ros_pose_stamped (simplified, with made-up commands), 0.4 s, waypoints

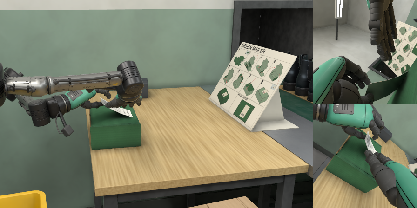R 614 -190 845, 2 15 -99, 8 99 15, 30, tips 55 104 74, 27 144 97, 4 153 102, -18 145 98, -40 124 84. L 575 -30 887, 65 65 -40, -59 10 -80, 17, tips 15 -30 124, 21 -62 126, 4 -62 125, -12 -63 122, -27 -65 109. Base. Camera 484 -1168 1211, 22 93 -29, 97 -23 0
right_pose: {position: {x: 0.6135, y: -0.1898, z: 0.8452}, orientation: {x: 0.041, y: 0.996, z: 0.076, w: 0.005}}
right_gripper: {position: 0.0296}
right_thumb: {thumb_x: 0.0553, thumb_y: 0.1039, thumb_z: 0.0741}
right_index: {index_x: 0.0269, index_y: 0.1436, index_z: 0.0967}
right_middle: {middle_x: 0.0042, middle_y: 0.1535, middle_z: 0.1018}
right_ring: {ring_x: -0.0177, ring_y: 0.1448, ring_z: 0.0976}
right_little: {little_x: -0.0398, little_y: 0.1243, little_z: 0.0837}
left_pose: {position: {x: 0.5747, y: -0.0305, z: 0.8868}, orientation: {x: -0.668, y: 0.504, z: -0.074, w: 0.542}}
left_gripper: {position: 0.0167}
left_thumb: {thumb_x: 0.0151, thumb_y: -0.0302, thumb_z: 0.1242}
left_index: {index_x: 0.0206, index_y: -0.0617, index_z: 0.1256}
left_middle: {middle_x: 0.0042, middle_y: -0.0620, middle_z: 0.1251}
left_ring: {ring_x: -0.0122, ring_y: -0.0625, ring_z: 0.1219}
left_little: {little_x: -0.0275, little_y: -0.0645, little_z: 0.1092}
base: {forward: 0.0000, left: 0.0000, turn_left: 0.000}

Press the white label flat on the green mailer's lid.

right_pose: {position: {x: 0.6247, y: -0.1536, z: 0.8341}, orientation: {x: 0.000, y: 0.997, z: 0.076, w: 0.003}}
right_gripper: {position: 0.0297}
right_thumb: {thumb_x: 0.0552, thumb_y: 0.1041, thumb_z: 0.0742}
right_index: {index_x: 0.0270, index_y: 0.1431, index_z: 0.0972}
right_middle: {middle_x: 0.0041, middle_y: 0.1533, middle_z: 0.1022}
right_ring: {ring_x: -0.0176, ring_y: 0.1444, ring_z: 0.0979}
right_little: {little_x: -0.0399, little_y: 0.1245, little_z: 0.0837}
left_pose: {position: {x: 0.5697, y: -0.0297, z: 0.8663}, orientation: {x: -0.671, y: 0.522, z: -0.052, w: 0.525}}
left_gripper: {position: 0.0172}
left_thumb: {thumb_x: 0.0150, thumb_y: -0.0303, thumb_z: 0.1242}
left_index: {index_x: 0.0206, index_y: -0.0616, index_z: 0.1256}
left_middle: {middle_x: 0.0042, middle_y: -0.0621, middle_z: 0.1250}
left_ring: {ring_x: -0.0122, ring_y: -0.0622, ring_z: 0.1219}
left_little: {little_x: -0.0273, little_y: -0.0648, little_z: 0.1091}
